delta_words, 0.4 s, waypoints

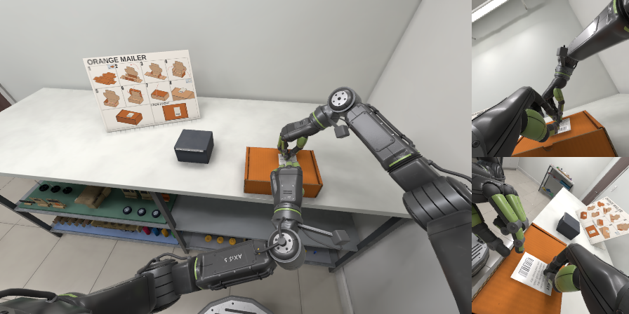R 173 450 441, -2 100 -5, -99 -1 16, 0, tips 15 47 122, 21 52 126, 7 49 124, -13 51 122, -27 53 109. L 167 420 346, 31 53 79, 9 81 -58, 6, tips 15 -31 125, 16 -61 125, 6 -44 74, -10 -40 66, -21 -39 60. Base. Head 7 46. Camera 1337, 0 72 70, 100 0 0

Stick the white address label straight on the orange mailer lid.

R right 1 down 3 near 1 tipaway 0t504527484i499481491m498493496r500500500l500500500 L left 5 up 1 away 2t500501500i500499501m500500500r500500499l500500500 B500500500
